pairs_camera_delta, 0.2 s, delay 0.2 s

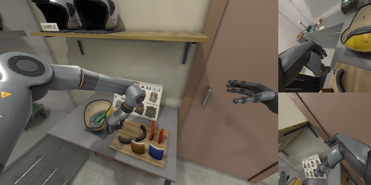R 384 -3 415, -87 -5 50, 43 -58 69, 96, tips 17 -13 122, 29 106 123, 6 107 125, -18 107 121. L -126 190 541, -6 85 53, 89 -20 42, 37, tips 16 -20 123, 26 -73 124, 6 -74 125, -13 -40 67. Base. Camera 612, 0 -83 -55

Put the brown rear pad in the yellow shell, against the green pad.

R: position x=+0 y=+0 z=+0 rotation rx=+0.0 ry=+0.0 rz=+0.0 | L: position x=+75 y=+27 z=-19 rotation rx=-0.9 ry=-18.6 rz=-10.9 thumb thumb_x=+0 thumb_y=+0 thumb_z=+0 index index_x=+1 index_y=+0 index_z=+0 middle middle_x=+0 middle_y=+0 middle_z=+0 ring ring_x=+0 ring_y=+0 ring_z=-1 | base forward=+0 left=+0 turn_left=+0.0
